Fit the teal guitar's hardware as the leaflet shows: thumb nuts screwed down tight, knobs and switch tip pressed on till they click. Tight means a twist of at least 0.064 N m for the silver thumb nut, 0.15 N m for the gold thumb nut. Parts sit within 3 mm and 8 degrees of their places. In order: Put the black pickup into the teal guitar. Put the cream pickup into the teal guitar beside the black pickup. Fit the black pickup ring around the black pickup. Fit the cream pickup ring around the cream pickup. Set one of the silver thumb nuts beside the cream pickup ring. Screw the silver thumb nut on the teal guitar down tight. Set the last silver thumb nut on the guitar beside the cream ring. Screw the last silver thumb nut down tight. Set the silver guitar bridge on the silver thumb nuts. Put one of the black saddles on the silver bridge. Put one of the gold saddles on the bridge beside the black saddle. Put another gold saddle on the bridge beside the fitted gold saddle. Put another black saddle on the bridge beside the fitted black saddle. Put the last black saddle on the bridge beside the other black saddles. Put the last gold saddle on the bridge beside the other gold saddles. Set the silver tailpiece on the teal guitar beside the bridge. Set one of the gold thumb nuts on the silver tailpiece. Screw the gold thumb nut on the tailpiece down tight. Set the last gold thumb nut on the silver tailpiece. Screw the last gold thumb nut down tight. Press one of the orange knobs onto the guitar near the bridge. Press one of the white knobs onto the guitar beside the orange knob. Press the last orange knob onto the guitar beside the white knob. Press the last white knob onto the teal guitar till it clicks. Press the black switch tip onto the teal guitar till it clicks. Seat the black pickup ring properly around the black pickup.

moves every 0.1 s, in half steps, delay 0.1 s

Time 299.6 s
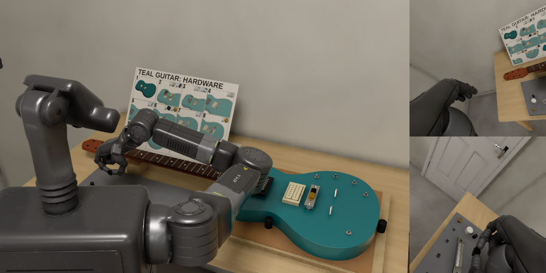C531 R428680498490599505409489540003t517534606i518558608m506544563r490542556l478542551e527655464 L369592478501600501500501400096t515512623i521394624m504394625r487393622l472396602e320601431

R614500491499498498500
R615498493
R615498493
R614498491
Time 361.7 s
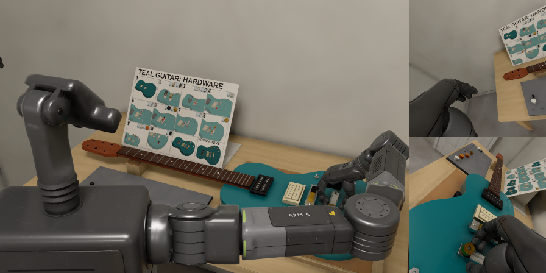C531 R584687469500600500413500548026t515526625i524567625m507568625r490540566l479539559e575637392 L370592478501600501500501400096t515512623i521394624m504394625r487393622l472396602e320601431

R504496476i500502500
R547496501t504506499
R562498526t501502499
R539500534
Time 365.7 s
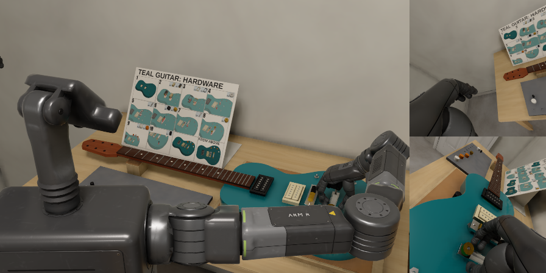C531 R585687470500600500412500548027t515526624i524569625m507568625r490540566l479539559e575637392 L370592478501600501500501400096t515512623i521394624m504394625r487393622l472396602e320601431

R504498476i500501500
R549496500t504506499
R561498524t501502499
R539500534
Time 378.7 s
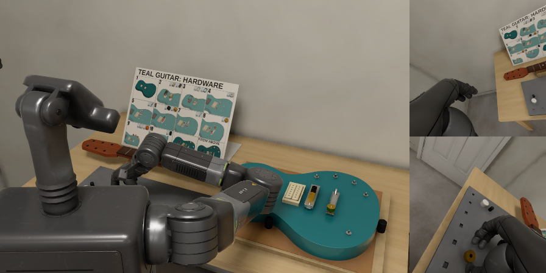C531 R439698492500600500415500552032t515524624i524570625m506570625r490540566l479539559e533666457 L369592478501600501500501400096t515512623i521394624m504394625r487393622l472396602e320601431

R501516497
R501516497
R501512497
R502506499
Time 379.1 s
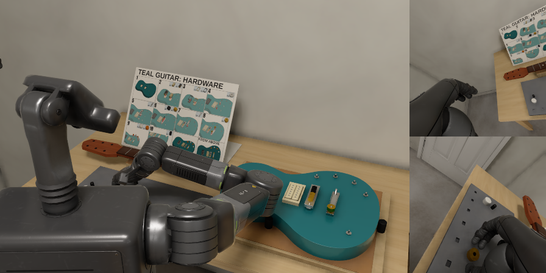C531 R439702491500600500415500552032t515524624i524570625m506570625r490540566l479539559e533667457 L369592478501600501500501400096t515512623i521394624m504394625r487393622l472396602e320601431

hold
hold
Rt500502500i500499500m500498500
R501498497t500508500i500493500m500492500
Rt500511500i500490500m500489500
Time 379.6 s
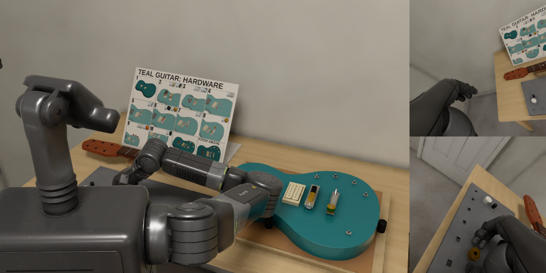C531 R439702492500600500415500552030t515524624i524569625m506569625r490540566l479539559e533668456 L369592478501600501500501400096t515512623i521394624m504394625r487393622l472396602e320601431

Rt500510500i500490500m500490500
Rt500503500i500496500m500495500
Rt500502499i499500500m500499499
Rt501508497i499498499m500497498r500500498l500500498
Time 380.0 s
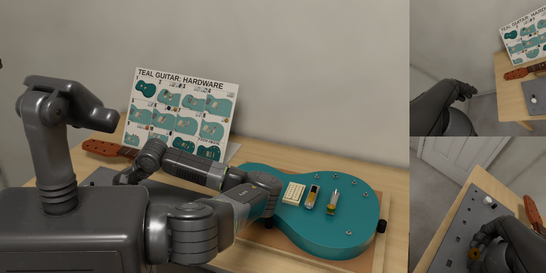C531 R439702492500600500415500552015t515531625i524562626m506560626r490540566l479539559e533668456 L369592478501600501500501400096t515512623i521394624m504394625r487393622l472396602e320601431

Rt501514495i499495498m500495497r500500497l501500497
Ri499494498
Rt501513496i499493498m499493497r500500497l501501497
Ri499492498r500500497
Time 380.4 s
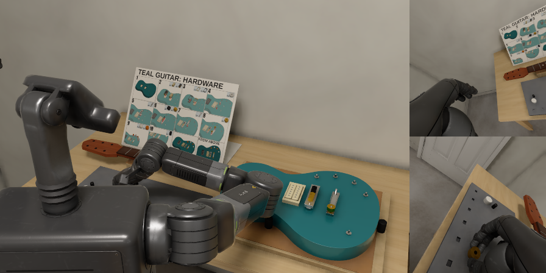C531 R439702492500600500415500552014t515533624i524563625m507561625r490540563l479539557e533668456 L369592478501600501500501400096t515512623i521394624m504394625r487393622l472396602e320601431

R502492499l500500498
R502488499r500500497l500500498
R501482497
R501478497r500501497l500501498
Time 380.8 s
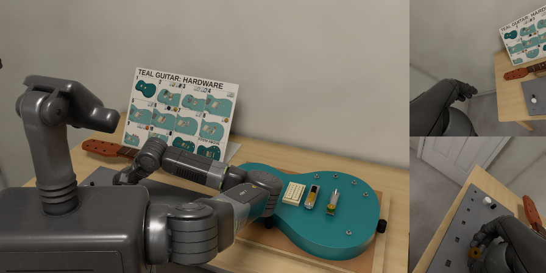C531 R439702492500600500415500552013t515533624i524562625m506560625r491540560l479539554e533667457 L369592478501600501500501400096t515512623i521394624m504394625r487393622l472396602e320601431

R501474497
R501474497
R501482497m500494498r499501499l500501499
hold
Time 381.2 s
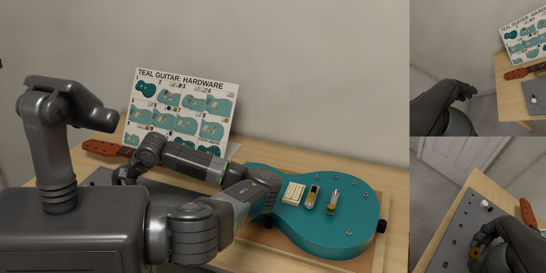C531 R439697491500600500415500552013t515533624i524562625m506560625r491541557l479540552e533665457 L369592478501600501500501400096t515512623i521394624m504394625r487393622l472396602e320601431

hold
R502474499r500501499l500501499
R504446498
R517420498500502500500
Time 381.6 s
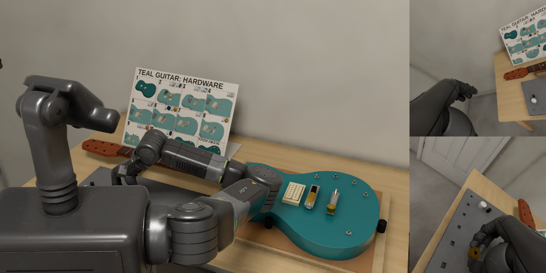C531 R439695492500600500415500552013t515533624i524562625m506560625r490542557l478542551e533665458 L369592478501600501500501400096t515512623i521394624m504394625r487393622l472396602e320601431

R538416497e524450499
R571434494500504500500
R597460493501506502500
R615484493501506502500
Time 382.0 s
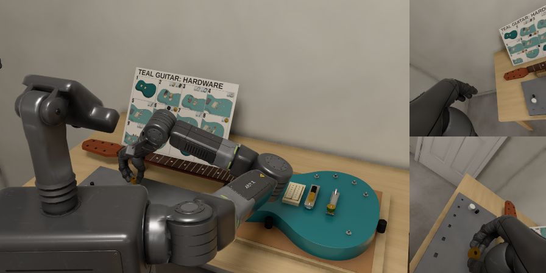C531 R446680491500600500415500553013t515533624i524562625m506560625r490542556l478542551e538656457 L369592478501600501500501400096t515512623i521394624m504394625r487393622l472396602e320601431

R620494495500504500500
R617498494500504500500
R617498494500506500500
R616498492500506500500
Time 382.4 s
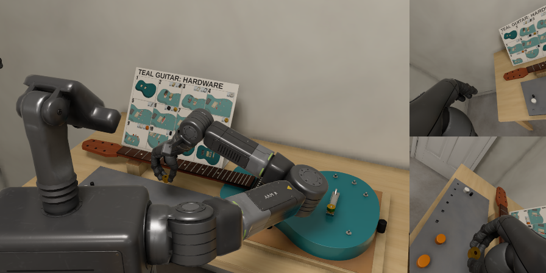C531 R469678490499600501418499557013t515533624i524562625m506560625r490542556l478542551e555654442 L369592478501600501500501400096t515512623i521394624m504394625r487393622l472396602e320601431

R617498494500506500500
R615498495500506500500
R617498494500506500500
R615498495502504499500
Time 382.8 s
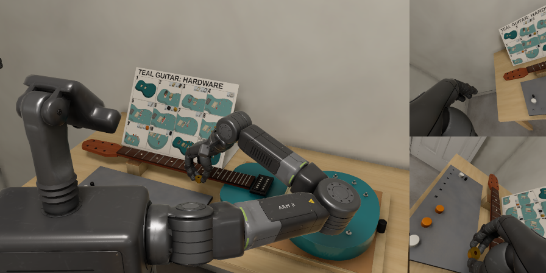C531 R496678489499600501421498561013t515533624i524562625m506560625r490542556l478542551e567650423 L369592478501600501500501400096t515512623i521394624m504394625r487393622l472396602e320601431

R615498495502504499500t500512496r500501500
R615498493501506502500
R615498495500506500500
R615498495500506500500
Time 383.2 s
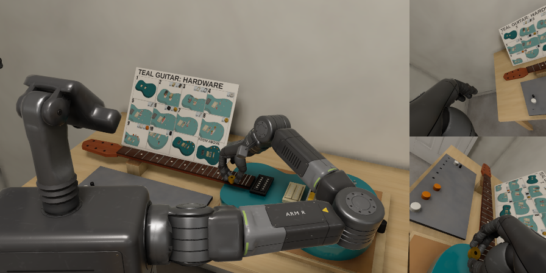C531 R517678488498600502422497563013t515533624i524562625m506560625r490543556l478542551e573644406 L369592478501600501500501400096t515512623i521394624m504394625r487393622l472396602e320601431

R615498495500506500500
R617498494500506500500
R615498495500504500500
R615498495502506499500
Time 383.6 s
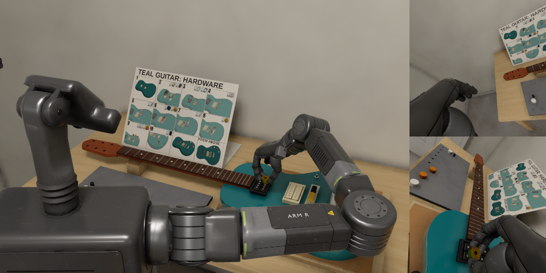C531 R544678487498600503425496566013t515533624i524562625m506560625r490543556l478542551e574638397 L369592478501600501500501400096t515512623i521394624m504394625r487393622l472396602e320601431

R614498496502506499500
R613498494
R613498494500504500500
R606498495
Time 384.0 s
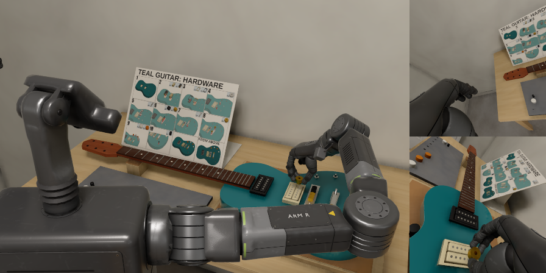C531 R568678486498600504427496569013t515533624i524562625m506560625r490543556l478542551e574637395 L369592478501600501500501400096t515512623i521394624m504394625r487393622l472396602e320601431

R597498497
R583500497
R565502497
R544510499t502512497i498492497e497508526
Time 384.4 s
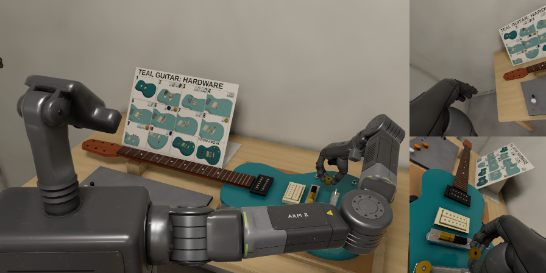C531 R587678485497600504428495570013t515533624i524562625m506560625r490543556l478542551e574641401 L370592478501600501500501400096t515512623i521394624m504394625r487393622l472396602e320601431

R526514498
R511508499
R504502498
hold
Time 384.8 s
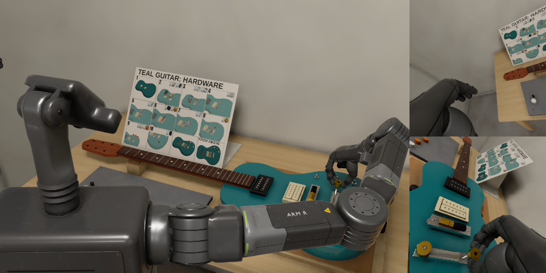C531 R592681485497600504428495569013t515532624i523561625m506559625r490543556l478542551e573642404 L369592478501600501500501400096t515512623i521394624m504394625r487393622l472396602e320601431

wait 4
R496496500
hold
hold
hold
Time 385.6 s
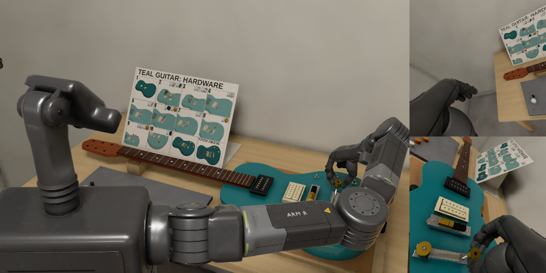C531 R592681485498600504428496570013t515532624i523561625m506559625r490543556l478542551e573642404 L369592478501600501500501400096t515512623i521394624m504394625r487393622l472396602e320601431

R496502500502500499500
R496506500
R496508500502500499500
R497508499
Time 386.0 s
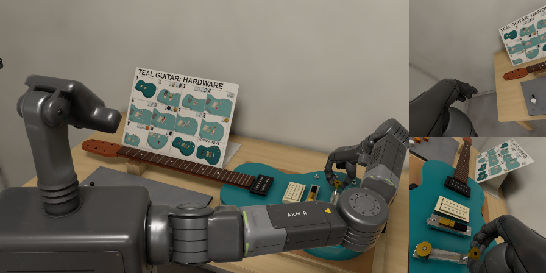C531 R592682485498600505428495570013t515532624i523561625m506559625r490543556l478542551e574642404 L369592478501600501500501400096t515512623i521394624m504394625r487393622l472396602e320601431

R497508499
R497506499
R498504501
hold
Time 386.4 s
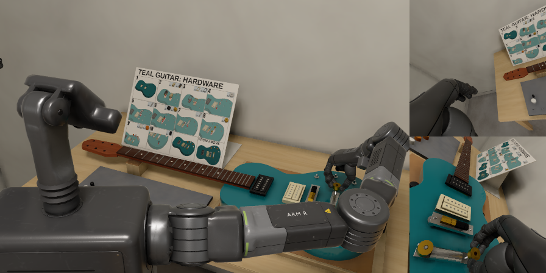C531 R591684485498600505428495570013t515532624i523561625m506559625r490543556l478542551e574642403 L370592478501600501500501400096t515512623i521394624m504394625r487393622l472396602e320601431

hold
hold
R497502499
R497508499
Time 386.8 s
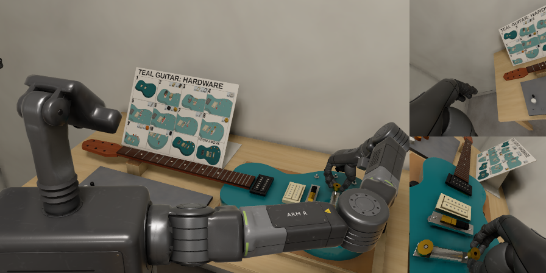C531 R592684485498600505428495570013t515532624i523561625m506559625r490543556l478542551e574642403 L370592478501600501500501400096t515512623i521394624m504394625r487393622l472396602e320601431

R499512498
R497510499t500510497i500495498m500496498
R497506499t500503499i500498499m500499499
Rt500499500i500501500m500501500
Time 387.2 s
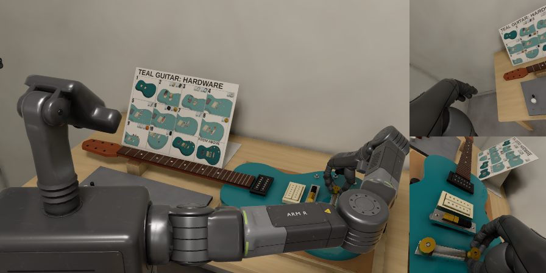C531 R591687485498600505428495569014t515532624i524561625m506559625r490543556l478542551e574642403 L370592478501600501500501400096t515512623i521394624m504394625r487393622l472396602e320601431

Rt500499500i499501500m500501500
Rt500498500i499502500m500502500
Rt500498500i500503500m500502500
Rt501496500i500505500m500506500r500499501l500499501
Ri501503500m500506500r500500503
Rr500498506l501498505
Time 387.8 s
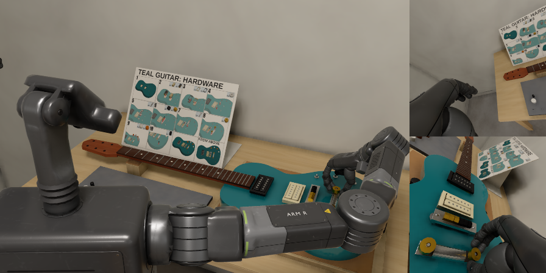C531 R591687485498600505428495569021t515528624i523565625m506563625r490543556l478542551e574642403 L369592478501600501500501400096t515512623i521394624m504394625r487393622l472396602e320601431

Ri501501500r500499504l501499503
Rr500497504l501499506
R498496501495498498500r500498503l500499504
R498496501489500496500r500499503l500499504
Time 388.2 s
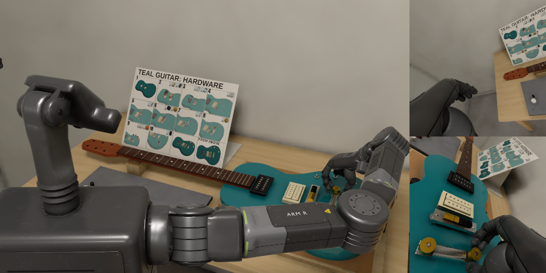C531 R591687485498600505428495569027t515526624i524567625m506568625r490541562l479540555e574642403 L369592478501600501500501400096t515512623i521394624m504394625r487393622l472396602e320601431

R507496496
R522496491496500497500r500500502
R532498502r500501502
R531498518i499498500
